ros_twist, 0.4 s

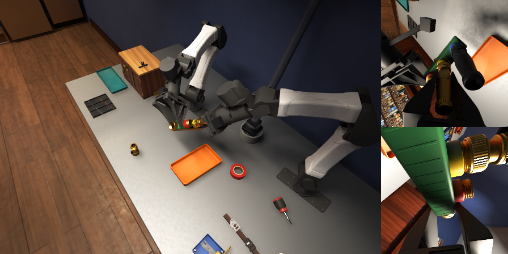R 316 -129 198, 70 65 -30, -33 67 67, 36. L 223 -73 209, 33 -66 -67, -1 71 -70, 24. Camera 650 305 807, -45 -49 -75, -74 67 0

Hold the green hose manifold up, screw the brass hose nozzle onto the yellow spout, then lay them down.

right_twist: {linear: {x: 0.000, y: 0.000, z: 0.000}, angular: {x: 0.00, y: 0.00, z: 0.00}}
right_gripper: {position: 0.026}
left_twist: {linear: {x: 0.005, y: 0.009, z: -0.007}, angular: {x: 0.73, y: -1.40, z: -1.42}}
left_gripper: {position: 0.022}
